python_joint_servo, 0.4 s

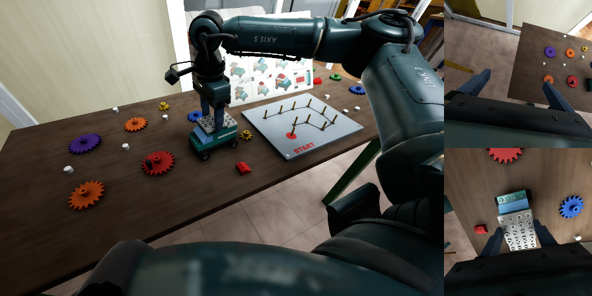R joints 103 42 -96 98 -80 91 -39, 474 -185 98, 0 0 -100, 100 9 0, 63. L joints 16 106 29 111 107 -94 28, 369 401 340, 56 1 -83, 0 -100 -1, 110. Torso joints 228. Base. Head -26 46. Camera 102 -35 398, 63 -30 -72, -44 -90 0
right.servo_j([1.799, 0.730, -1.682, 1.707, -1.396, 1.589, -0.688])
right.gripper.move(0.063)
left.servo_j([0.279, 1.843, 0.510, 1.945, 1.869, -1.642, 0.491])
left.gripper.move(0.110)
torso.move(0.228)
base.move(0.000, 0.000, 0.000)
head.move(-0.451, 0.800)

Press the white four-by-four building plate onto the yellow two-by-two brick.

right.servo_j([1.793, 0.735, -1.685, 1.711, -1.403, 1.582, -0.689])
right.gripper.move(0.052)
head.move(-0.449, 0.800)
